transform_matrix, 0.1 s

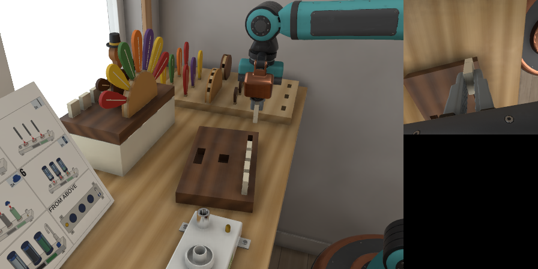R 536 -49 113, 0 -1 -100, -99 -14 1, 11. Base. Camera 395 855 554, 27 -82 -51, -95 -33 3
matrix: 0.136 -0.991 -0.004 0.536 -0.991 -0.136 -0.012 -0.049 0.011 0.006 -1.000 0.113; gripper: 0.011
base: 0.000 0.000 0.000

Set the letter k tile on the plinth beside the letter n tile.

matrix: 0.158 -0.987 -0.006 0.531 -0.987 -0.158 -0.003 0.017 0.002 0.007 -1.000 0.105; gripper: 0.000
